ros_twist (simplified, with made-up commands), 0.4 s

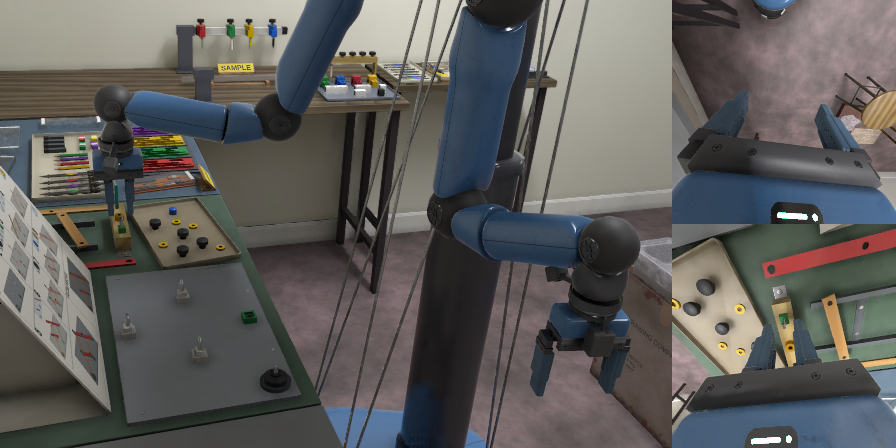R 503 -358 892, -1 0 -100, 98 -19 -1, 28. L 80 498 938, 0 0 -100, -94 34 0, 94. Base. Camera 835 1076 1604, -46 -77 -45, -88 48 7

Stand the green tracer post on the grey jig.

right_twist: {linear: {x: 0.000, y: -0.002, z: -0.013}, angular: {x: 0.00, y: 0.00, z: 0.04}}
right_gripper: {position: 0.028}
left_twist: {linear: {x: 0.000, y: 0.000, z: 0.000}, angular: {x: 0.00, y: 0.00, z: 0.00}}
left_gripper: {position: 0.094}
cmd_vel: {linear: {x: 0.000, y: 0.000}, angular: {z: 0.000}}
